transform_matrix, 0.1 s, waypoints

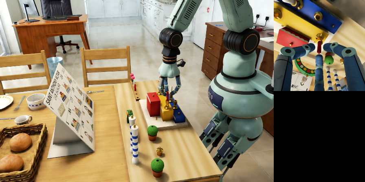R 346 68 182, -1 -2 -100, 2 100 -2, 22, tips 0 -19 146, 16 9 146, -17 9 146. Base. Camera 636 922 663, -15 -87 -47, -98 18 -2
matrix: -1.000 0.016 -0.006 0.346 0.016 1.000 -0.021 0.068 0.006 -0.021 -1.000 0.182; gripper: 0.022; thumb: 0.000 -0.019 0.146; index: 0.016 0.009 0.146; middle: -0.017 0.009 0.146
base: 0.000 0.000 0.000

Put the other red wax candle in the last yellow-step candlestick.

matrix: -1.000 0.016 -0.006 0.346 0.016 1.000 -0.021 0.067 0.006 -0.021 -1.000 0.196; gripper: 0.024; thumb: 0.000 -0.020 0.146; index: 0.017 0.010 0.146; middle: -0.018 0.010 0.146
base: 0.000 0.001 0.000
